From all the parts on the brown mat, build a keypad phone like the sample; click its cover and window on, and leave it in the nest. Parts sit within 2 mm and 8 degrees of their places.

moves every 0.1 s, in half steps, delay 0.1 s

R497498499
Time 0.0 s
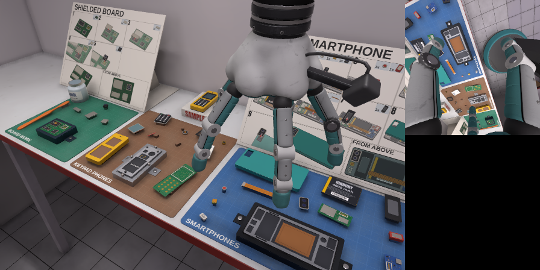C535 R521559326500600500403500526158t500410647i585472647m553573647r447573647l415472647e475406315

Ri502499499l498499499
Ri510497495l490497495
Ri519494489l481494489
Ri518494489l482494489
Ri516495489l484495489
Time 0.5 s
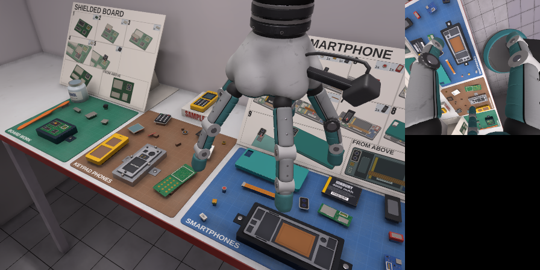C535 R521559326500600500403500526158t500410647i598468640m553573647r447573647l402468640e475406315

Ri512496491l488496491
hold
hold
R498498501
R493494509500506500500t500504500m498497500r502497500
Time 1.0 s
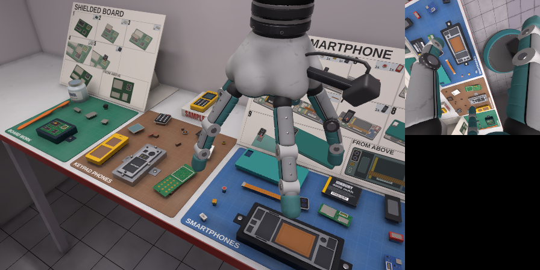C535 R521559326500600500403500526158t500410647i613463629m553573647r447573647l387463629e475406315

R486488520500516500500t500507500m496494500r504494500
R476480537500530500500t500510500m494492500r506492500
R465474554500542500500t500510500m494492500r506492500
R458478574499552498500t500509500m494492500r506492500
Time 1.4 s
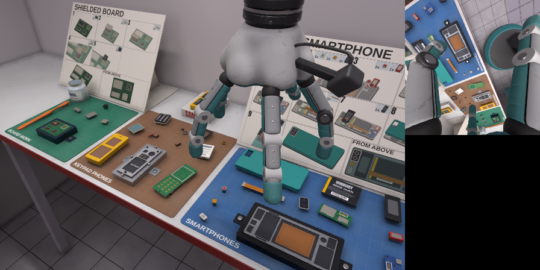C535 R519557330500600500407500537149t500417647i613463629m549567647r451567647l387463629e473404317

R449486586500560500500t500507500m494491500r506491500
R446494593502564499500t500505500m494491500r506491500
R443498592502564499500t500505500m494491500r506491500
R445498592503564501500t500506500m493491500r507491500
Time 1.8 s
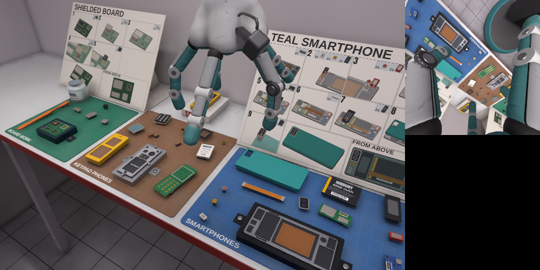C535 R509554348501600500431501572126t500428647i613463629m541556647r459556647l387463629e466401326

R445498592503564501500t500507500m493491500r507491500
R446498593501564502500t500508500m493491500r507491500
R445498592501564502500t500508500m494492500r506492500
R447498591504564500500t500508500m497496500r503496500
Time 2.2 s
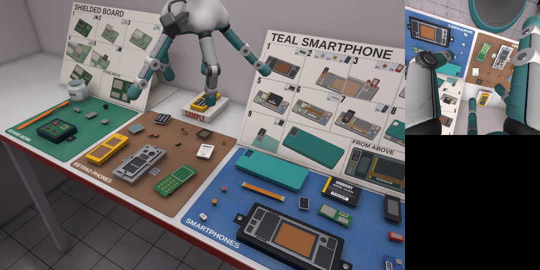C535 R497554368500600500471501596103t500435647i613463629m533546647r467546647l387463629e459402337

R447500591508564499500t500508500m498497500r502497500
R444498590515566499500t500509500
R447498586518564497500t500505500
R457498572521552494500t500501500
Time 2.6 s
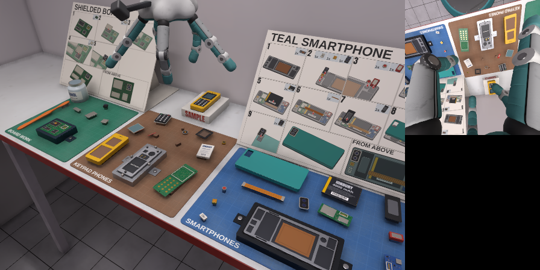C535 R484554390503600505524494597087t500447647i613463629m530541647r470541647l387463629e450403348

R466498558521540492500t500504499i499500501m497496499r503496499l501500501
R471498547519536493500t500502500i500501500m500499500r500500499l500501500
R473498542517532494500t500502500i500500499l500500499
R479498529512522493500
